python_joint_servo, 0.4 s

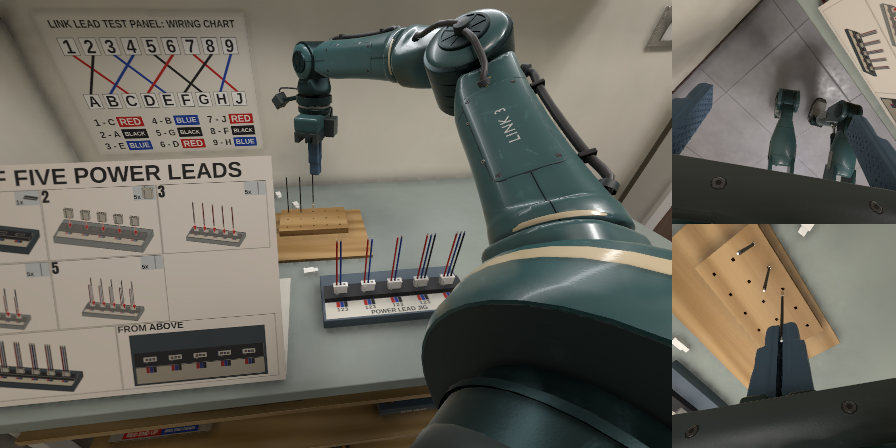R joints -55 140 36 54 130 -84 -33, 561 -429 138, 0 3 -100, 53 -85 -2, 1. L joints 140 38 -120 85 -53 98 -141, 461 233 269, 0 0 -100, 0 -100 0, 110. Torso joints 259. Base. Head -43 35. Camera 94 -60 404, 60 -55 -58, -68 -73 0
right.servo_j([-0.956, 2.450, 0.631, 0.947, 2.269, -1.467, -0.569])
right.gripper.move(0.001)
left.servo_j([2.442, 0.666, -2.090, 1.482, -0.930, 1.715, -2.457])
left.gripper.move(0.110)
torso.move(0.259)
base.move(0.000, 0.000, 0.000)
head.move(-0.746, 0.613)

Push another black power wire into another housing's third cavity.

right.servo_j([-0.667, 2.276, 0.556, 1.351, 2.173, -1.470, -0.395])
right.gripper.move(0.000)
